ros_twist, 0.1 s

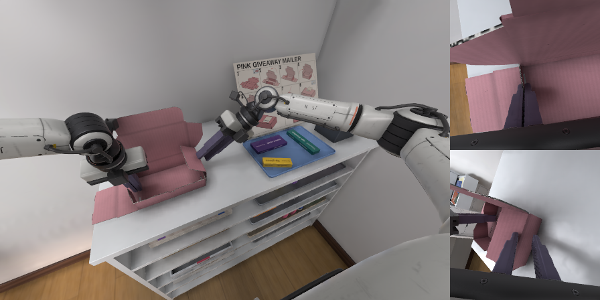R 540 -117 66, 15 72 -68, 23 -70 -68, 28. L 534 107 16, 27 1 -96, 2 -100 0, 1. Base. Head -22 42. Camera 146 -31 447, 69 -28 -67, -37 -93 0

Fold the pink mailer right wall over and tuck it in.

right_twist: {linear: {x: -0.003, y: 0.001, z: 0.006}, angular: {x: -0.03, y: -0.07, z: -0.02}}
right_gripper: {position: 0.031}
left_twist: {linear: {x: 0.000, y: 0.000, z: 0.000}, angular: {x: 0.00, y: 0.00, z: 0.00}}
left_gripper: {position: 0.000}
cmd_vel: {linear: {x: 0.000, y: 0.000}, angular: {z: 0.00}}
head: {pan: 0.00, tilt: 0.00}
